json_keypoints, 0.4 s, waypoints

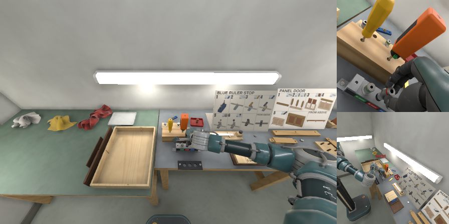R 488 -122 103, 1 0 -100, 100 0 1, 9, tips 15 35 124, 23 60 125, 6 58 125, -10 43 55, -22 42 51. Base. Head 0 45. Camera 135 -4 713, 70 0 -71, 0 -100 0
{"arm": {"points": [486.9, -121.1, 223.0, 473.4, -121.5, 102.9, 502.1, -121.5, 103.1], "thumb": [14.6, 35.4, 123.9], "index": [23.4, 60.1, 125.2], "middle": [5.7, 57.9, 125.4], "ring": [-9.8, 42.6, 55.4], "little": [-22.0, 41.5, 50.6]}, "base": [0.0, 0.0, 0.000], "head": [0.001, 0.787]}

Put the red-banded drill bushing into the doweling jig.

{"arm": {"points": [487.0, -121.9, 213.3, 477.8, -122.2, 93.2, 497.8, -122.2, 93.3], "thumb": [15.3, 51.1, 118.1], "index": [21.4, 50.1, 121.2], "middle": [5.6, 50.1, 121.5], "ring": [-10.7, 42.2, 55.8], "little": [-21.4, 40.8, 51.2]}, "base": [-0.1, 0.0, 0.000]}
